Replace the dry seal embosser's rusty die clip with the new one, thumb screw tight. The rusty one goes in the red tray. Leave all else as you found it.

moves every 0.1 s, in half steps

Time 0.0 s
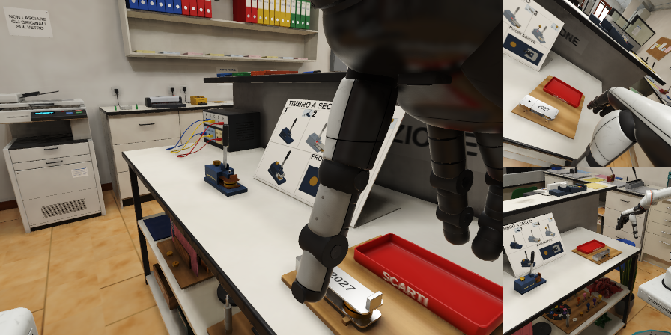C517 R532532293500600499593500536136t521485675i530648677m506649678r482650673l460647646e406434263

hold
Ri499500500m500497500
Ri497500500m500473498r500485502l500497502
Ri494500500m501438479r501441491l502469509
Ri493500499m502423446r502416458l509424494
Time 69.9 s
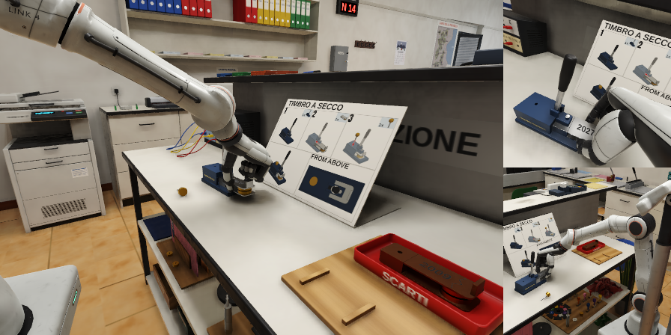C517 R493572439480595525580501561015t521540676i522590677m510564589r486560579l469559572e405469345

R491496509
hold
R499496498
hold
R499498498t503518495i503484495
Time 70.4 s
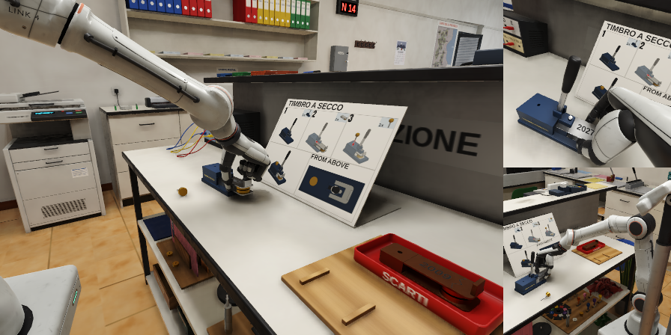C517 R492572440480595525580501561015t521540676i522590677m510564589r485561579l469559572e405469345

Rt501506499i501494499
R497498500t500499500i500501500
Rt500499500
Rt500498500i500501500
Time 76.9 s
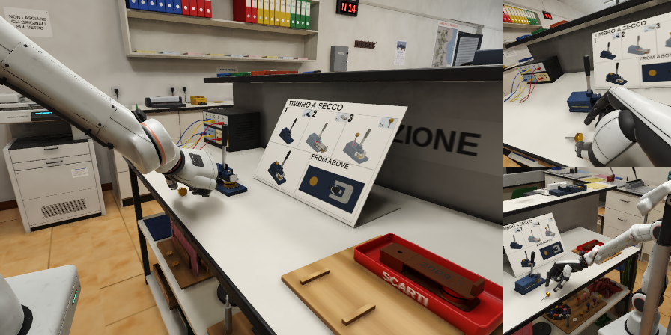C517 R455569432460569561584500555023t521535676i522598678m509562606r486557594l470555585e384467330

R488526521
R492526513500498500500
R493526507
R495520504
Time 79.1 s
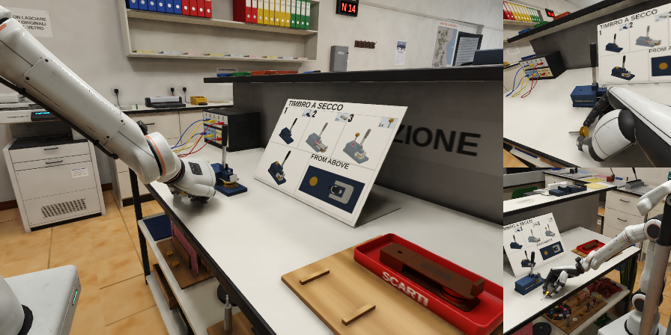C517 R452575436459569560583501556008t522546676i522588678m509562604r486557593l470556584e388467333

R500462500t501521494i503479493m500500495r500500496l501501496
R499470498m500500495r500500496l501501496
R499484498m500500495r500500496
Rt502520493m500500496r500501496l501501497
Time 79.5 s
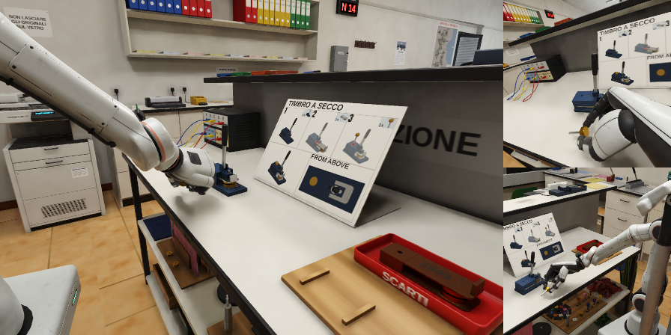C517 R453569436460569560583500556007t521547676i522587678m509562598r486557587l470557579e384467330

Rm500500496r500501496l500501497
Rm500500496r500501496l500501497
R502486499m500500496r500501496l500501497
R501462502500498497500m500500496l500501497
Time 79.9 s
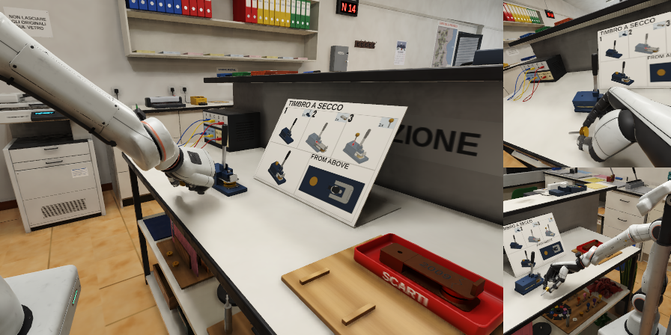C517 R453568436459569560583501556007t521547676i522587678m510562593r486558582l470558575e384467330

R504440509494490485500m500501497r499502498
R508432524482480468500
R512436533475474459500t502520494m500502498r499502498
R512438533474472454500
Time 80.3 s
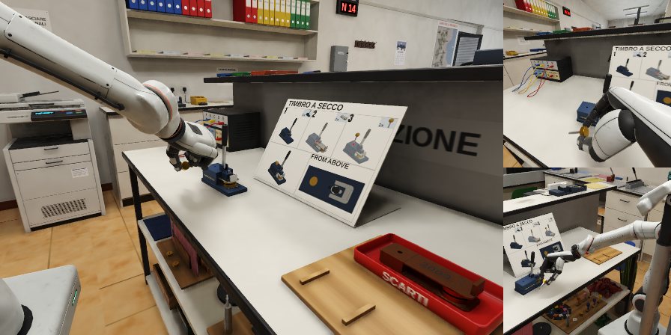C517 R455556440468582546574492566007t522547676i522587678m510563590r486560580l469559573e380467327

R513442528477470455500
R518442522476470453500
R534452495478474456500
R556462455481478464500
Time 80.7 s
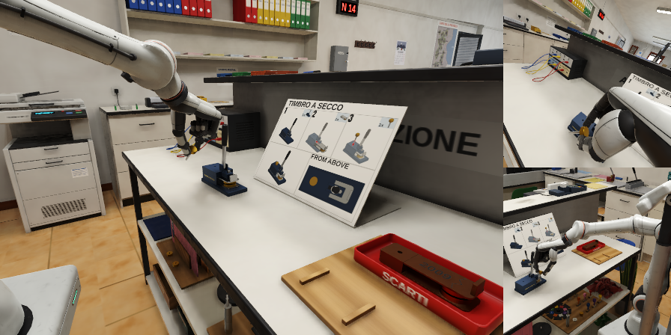C517 R461545443491596525554483583008t522547676i522587678m510564589r486561580l469559573e381467326

R559478435483480470500
R541490448483480470500
R505498489482480468500
R465502537483482470500
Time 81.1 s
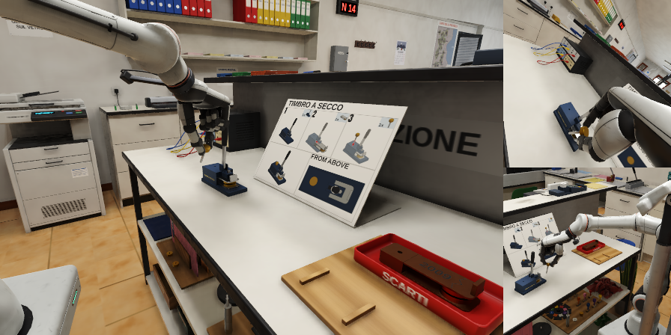C517 R470542433511599513536484592008t522547676i522587678m510564589r486561580l469559573e379467325

R441502569485482472500
R439500579486482473500
R456500586486482473500
R485502595485480469500
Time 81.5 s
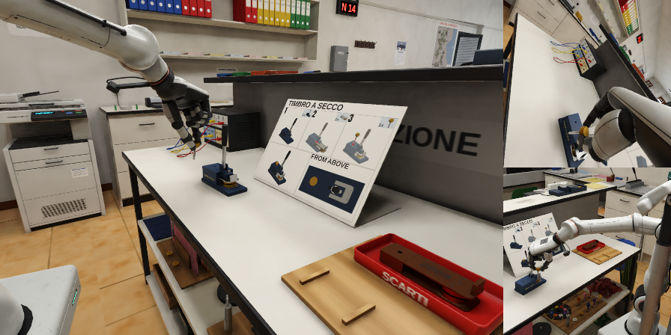C517 R460542450531595503521490597008t522547676i522587678m510564589r486561580l469559573e384467328

R519504595485480469500
R548504581487482472500
R555514552492486481500
R539528516497492490500
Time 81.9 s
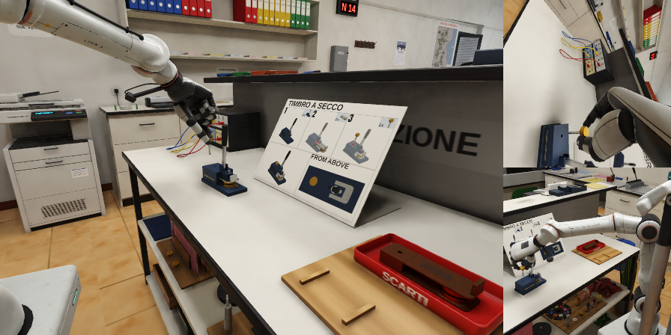C517 R469543467548587498507499600008t522547676i522587678m510564589r486561580l469559573e393468344

R520528493
R507514490
hold
hold
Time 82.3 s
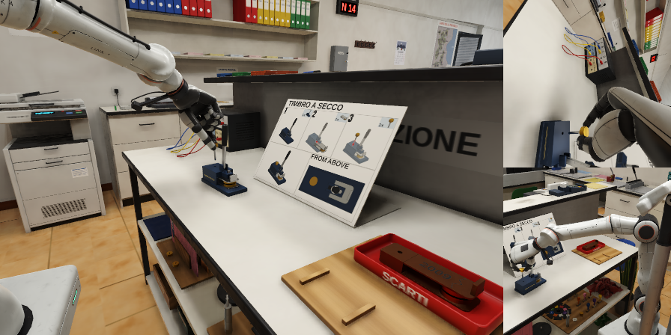C517 R472547467550587499506498600008t522547676i522587678m510564589r486561580l469559573e394468345

hold
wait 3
R499496496
hold
R500498497
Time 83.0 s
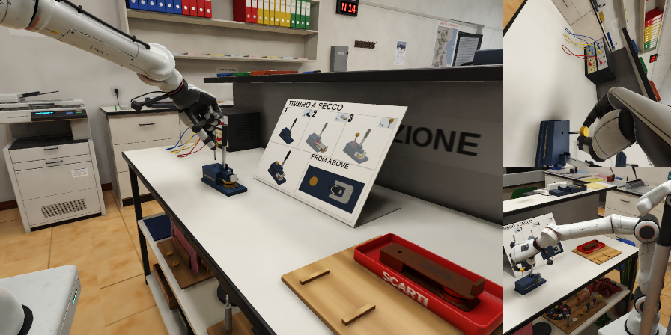C517 R472547466550587499506498600008t522547676i522587678m510564589r486561580l469559573e394468345

hold
hold
R500508497503500500500
R499516496504500499500
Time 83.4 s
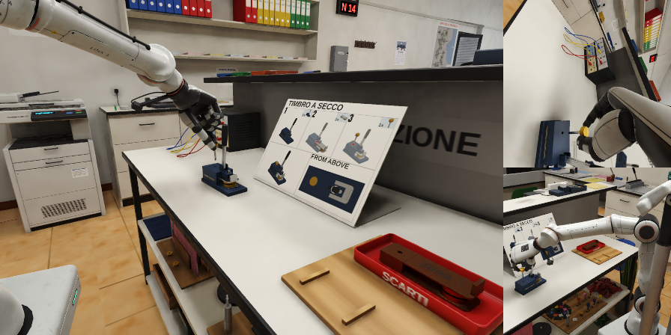C517 R472548467550587499506497600008t522547676i522587678m510564589r486561580l469559573e394468345

R499512496503500500500
hold
hold
hold
hold
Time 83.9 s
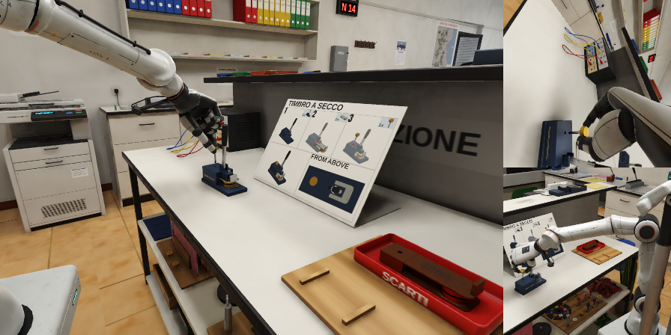C517 R472549466550587500506496600008t522547676i522587678m510564589r486561580l469559573e394468345

R498504497
R496510498
R496510498
R499508498
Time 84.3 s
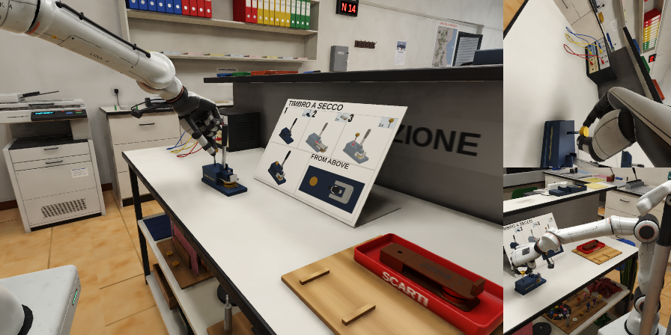C517 R471552466550587500506496600008t522547676i522587678m510564589r486561580l469559573e394468345

R503506500
R506506501
R502504499
R500506497
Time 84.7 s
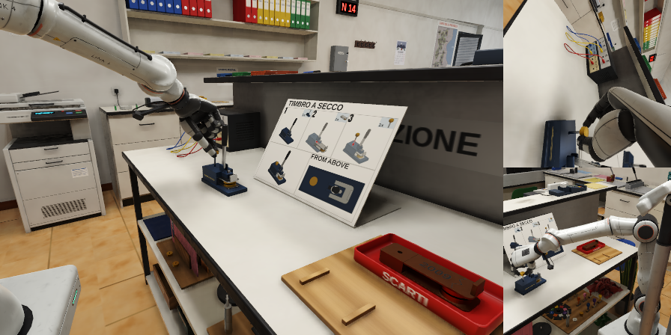C517 R472553466550587500506496600008t521547676i522587678m510564589r486561580l469559573e394468346

hold
hold
hold
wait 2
R499512498
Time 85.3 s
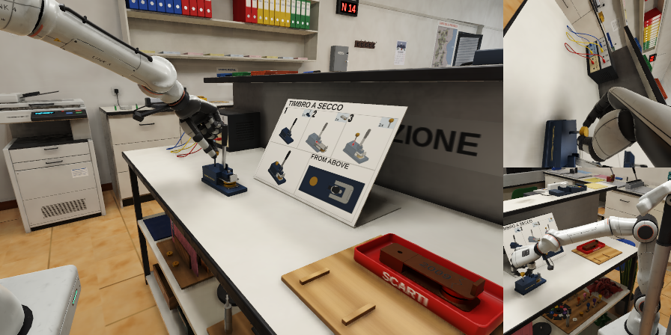C517 R472554466550587500506496600008t521547676i522587678m510564589r486561580l469559573e394468346

R499526498
R499530498
R499524498
R500518497
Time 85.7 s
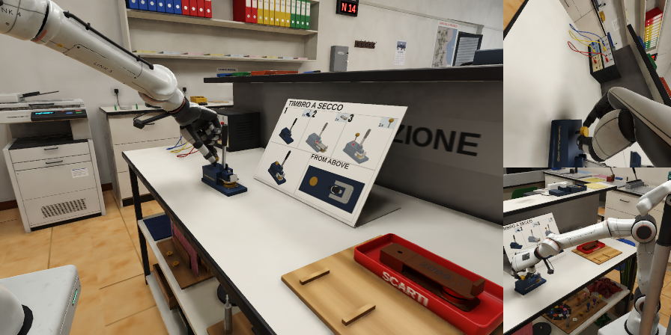C517 R472559467550587500506496600008t521547676i522587678m510564589r486561580l469559573e395468347

R500516497
R502508499
hold
hold
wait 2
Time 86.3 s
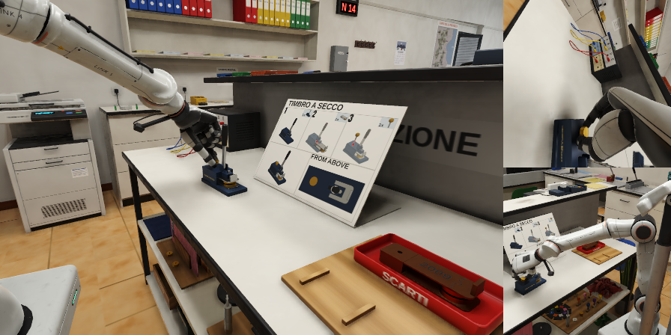C517 R471561466550587500506496600008t522546676i522586677m510564589r486561580l469559573e395468348

R500504500500506500500
R501504502500514500500
R501502502500518500500
R501502502500520500500
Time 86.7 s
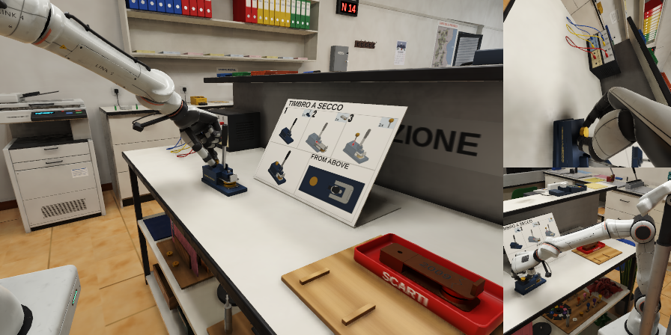C517 R471561466550587496514496599008t521546676i522586677m510564588r486561580l469559573e395469349

R502504503500526500500
R502504503500532500500
R502502503500538500500
R505502504500540497500
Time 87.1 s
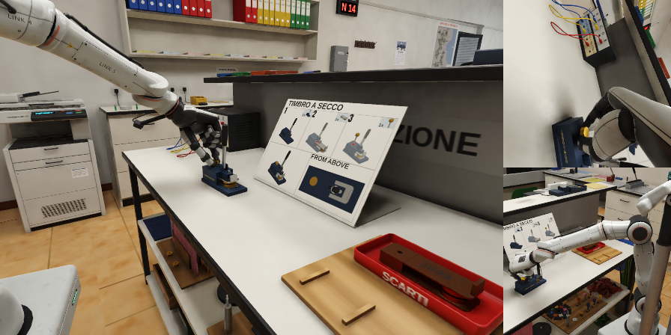C517 R471561467547587486537496593008t520546676i522586677m510564588r486561580l469559573e396470353

R504502502500528497500
hold
hold
R502500499496500501500t503517495i502486496
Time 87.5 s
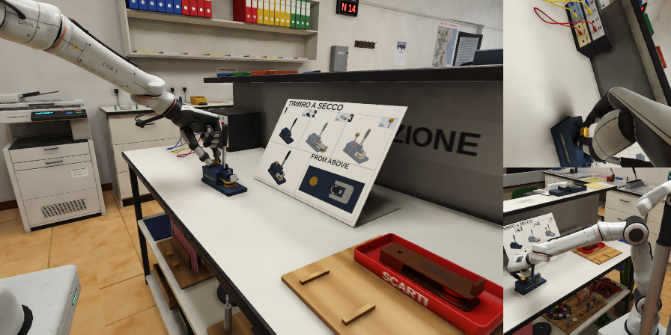C517 R471561467546587480547495588009t520545676i522586677m510564588r486561580l469559573e396471357

R503498500494500502500t501506499i501495499
R503496500494500502500t500499500i500501500
R501494502494500502500t500499500
Rt499499500i499502500
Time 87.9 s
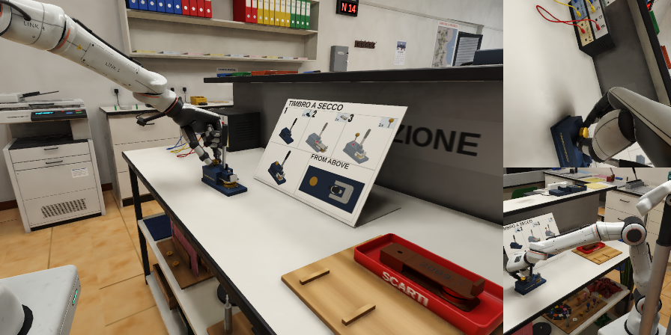C517 R472561467544586476547500588012t521542677i522587677m510564588r486561580l469559573e397471359

R499496498
R488496504i500501500
R474496509t499501499
R473498497t500501499
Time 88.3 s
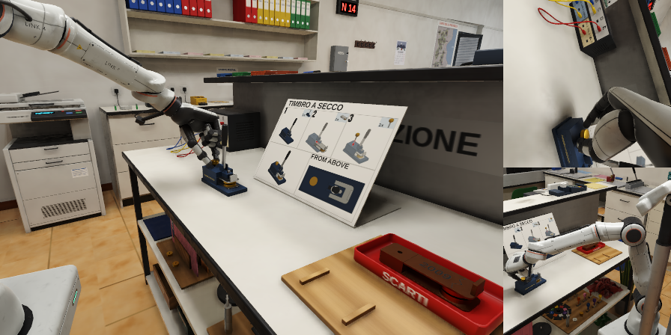C517 R469560469544586476548500588013t520542677i522588677m510564588r486561580l469559573e396471359

R486498481t501499500i500501500m500498506r500500504l500499502
R507498473i499502500m500499506r500498505l501497508
R526500474m499498511
R535500470r500499503
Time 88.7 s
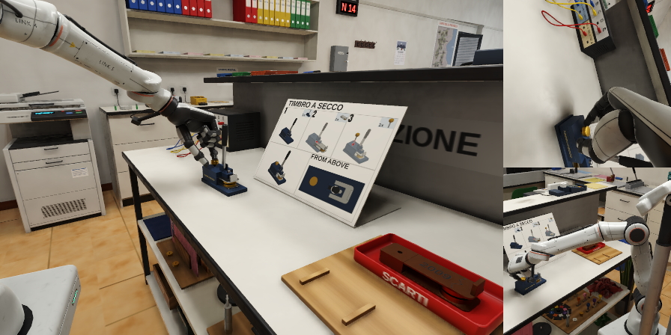C517 R469560465545586477547500588016t521541677i521596679m509562595r486559585l469556579e395470356

R536500471i500494499m500499505r500500503l501500502
R531500505i500490499m500500502r500500503l501500502
R523500542i500492499r500500503
R501502546i500498500m500501503r500498504l500500502
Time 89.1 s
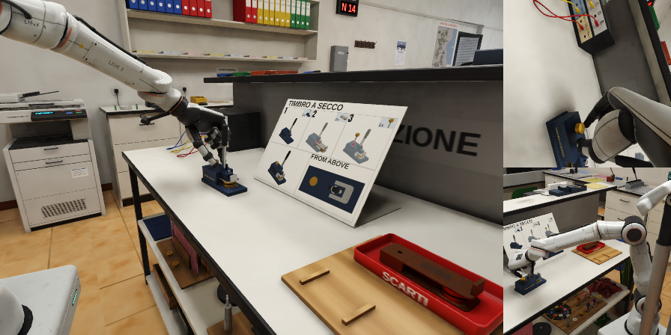C517 R476560467544587476548500588013t521541677i522589678m509561601r486559588l470556582e398472359

R479500530i500501500m500500503r500498504
R466496525t504505499i500502500m500500503r500500503
R464496521t507509499r500500502
R467496492t508514498
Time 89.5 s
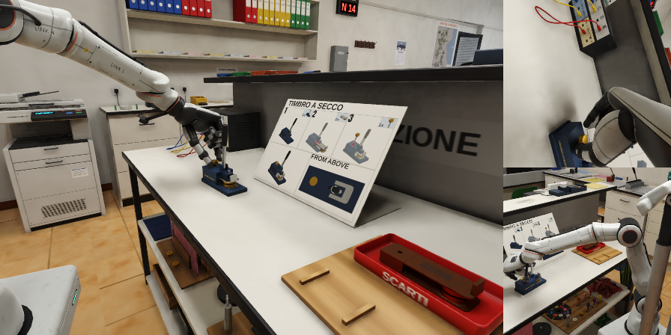C517 R470561472544586475548501588022t520533678i522590678m509561604r486557592l469556583e397473363

R476498456t505515497
R498498450t500504499l501500501
R523496466t498498500m499500501
R535498470
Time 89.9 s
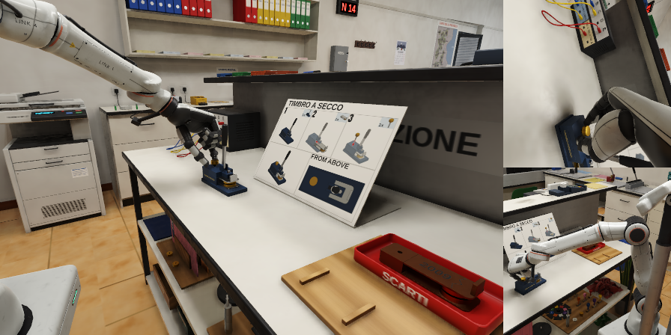C517 R469560465545586477547499588013t523545676i522596679m509561604r486557593l470556584e395470356

R536500471t498497501i499494499
R531502505i500491499
R523500542i500493499
R500500547i500499500r500500501
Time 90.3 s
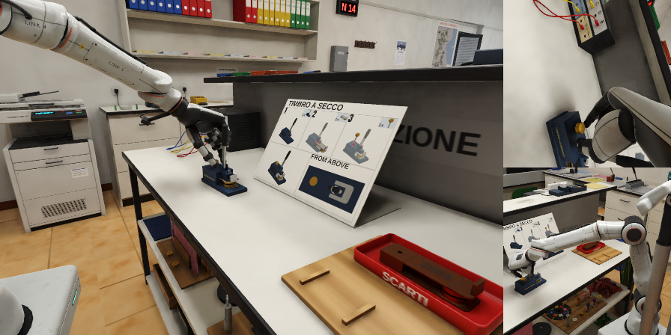C517 R476561467544587476548500588012t521542677i522590678m509561605r486557593l470556584e398472359

R478498531
R466494525t504504499i500502500
R464494521t507509499
R465496493t508514498
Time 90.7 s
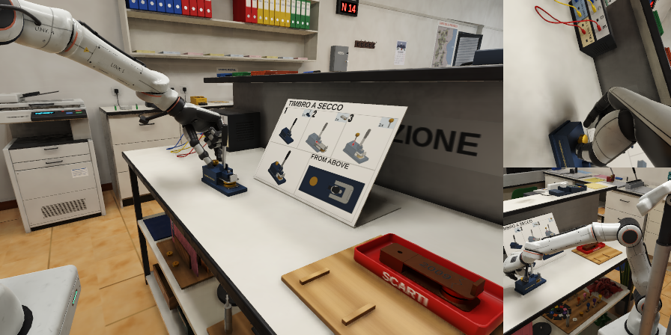C517 R471561472544586476548501588022t520533678i522590678m509561605r486557594l470556584e397473363

R474498457t505515497
R500498448t500504499
R523496464t498498500
R535500470t498496501i499498500
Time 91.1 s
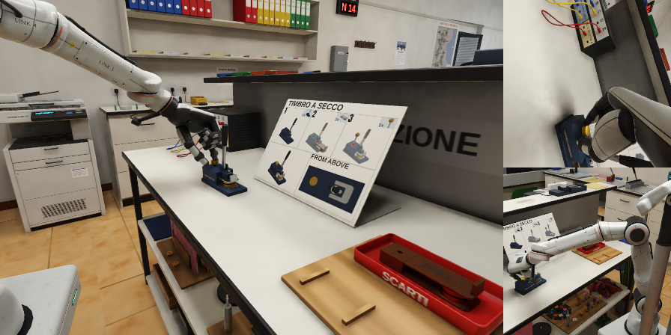C517 R469560465545586477547499588013t523545676i522597679m509562605r486557594l470556584e395470356

R536500474i499493499
R532500507i500491498
R523498542i500493498
R501500546i500499500m500501501
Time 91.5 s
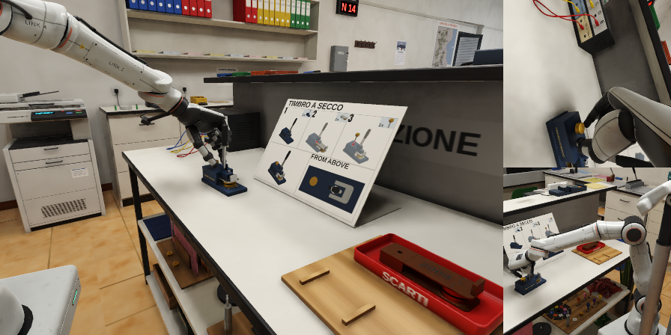C517 R476561467544587476548500588012t522542676i522590678m509561605r486557594l470556584e398472359

R478498531
R464496526i500501500
R462496522t506509499
R467496492t507514498i500501500
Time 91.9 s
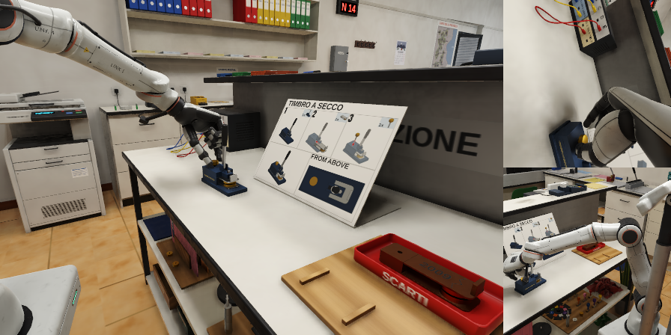C517 R470561472544586475548501588022t520533678i522590678m509562606r486557594l470556584e397473363

R476498456t504514498
R498498450t500504499
R521498465t498498500
R533498471i499498500
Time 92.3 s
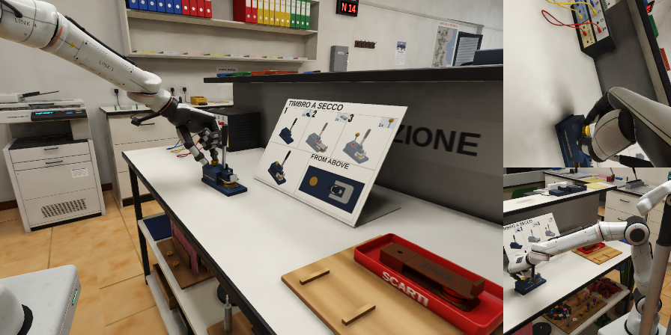C517 R469561465545586477547499588014t523545676i522597679m509562606r486557594l470556584e395470356

R536500474t499497501i499493499
R532500507i500490498
R525500541i500492498
R501500546i500499500
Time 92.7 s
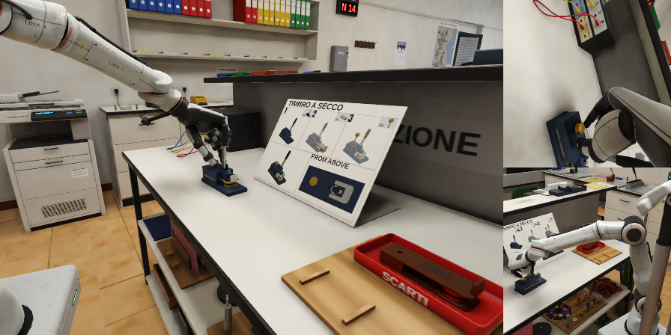C517 R476561467544587476548500588013t521542677i522589678m509562606r486557594l470556584e398472359

R478498531
R464494526i500502500
R464496521t506509498i500501500
R467496492t507514498
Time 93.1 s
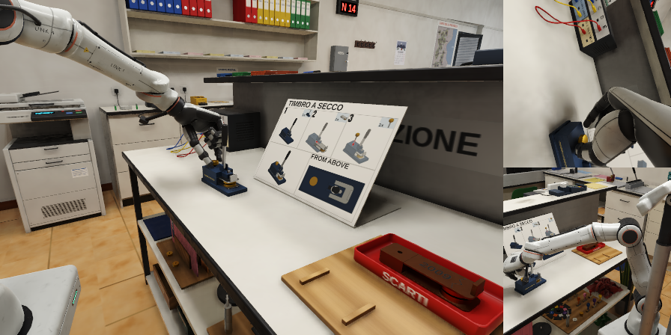C517 R470561472544586475548501588022t520533678i522590678m509562606r486557594l470556584e397473363

R476498456t504514497
R498496450t500504499
R521496465t499498500
R533500471t498496501
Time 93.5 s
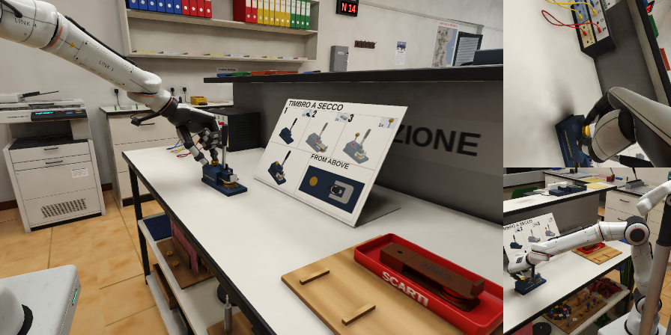C517 R469561465545586477547499588014t523545676i522597679m509562606r486557594l470556584e395470356

R536500474i499493499
R532500507i500491498
R523500542i500492498
R501500546i500499500
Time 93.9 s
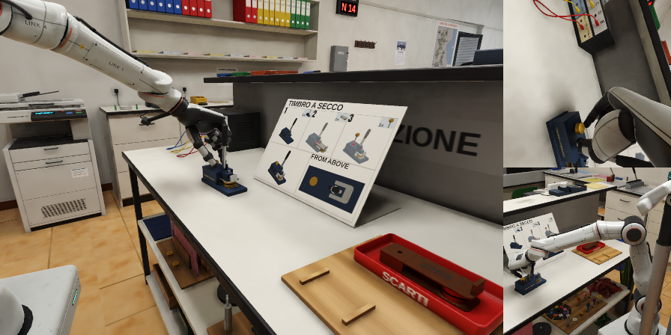C517 R476561467544587476548500588013t521542677i522589678m509562606r486557594l470556584e398472359

R478498531i500501500
R467494526
R464494521t506509499i500501500
R467496492t507515498
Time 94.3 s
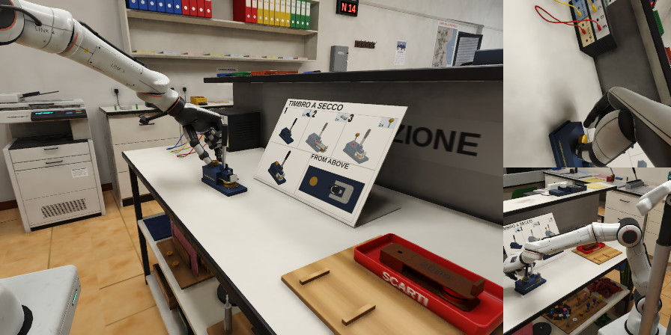C517 R471561472544586475548501588023t519532678i522590678m509562606r486557594l470556584e398473363

R474498457t505515497
R498498450t501505499
R518496467t499498500
R522498482t498496501
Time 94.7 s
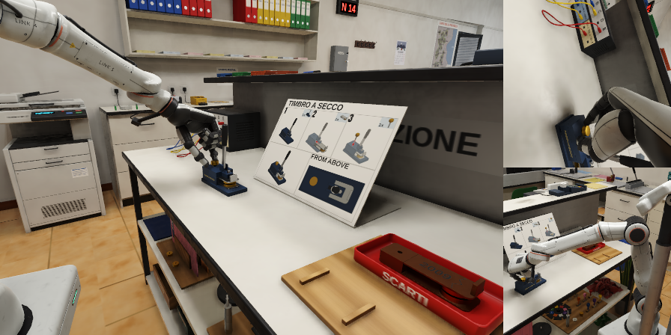C517 R469561465545586477547499588013t523545676i522596679m509562606r486557594l470556584e395470356

R512500489i499494499
Ri499492499
Ri500490498
Ri501489498
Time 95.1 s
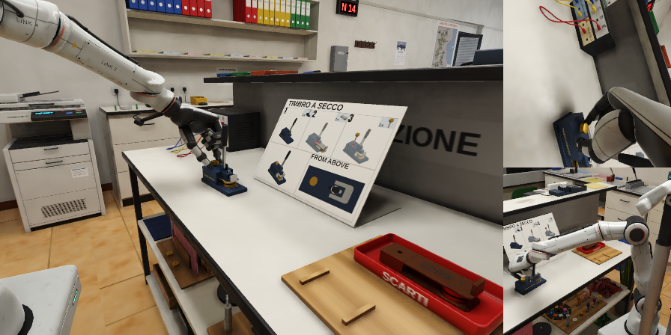C517 R471561464544586476547500588017t522542676i520597679m509562606r486557594l470556584e396470356

R505500489i501488497
R516500478i501487497
R526500484i502486497
R528500519i502486497
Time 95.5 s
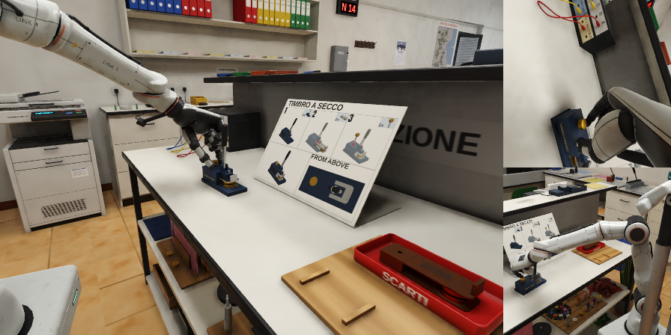C517 R474561462544586476548500588013t521542677i522590678m509562606r486557594l470556584e396470355

R517498547
R493498542i499500500
R473496527i499506502
R465496527i499508502
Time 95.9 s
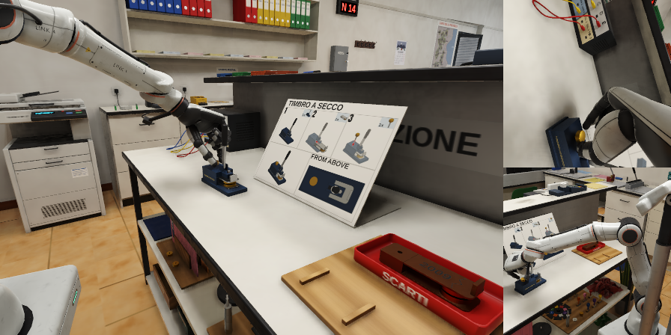C517 R474561470544586475548501588019t517533678i522585677m509562606r486557594l470556584e398473362

R464496516t506510498
R468496479t506515498
R482496451t504513498
R506498454t500503500
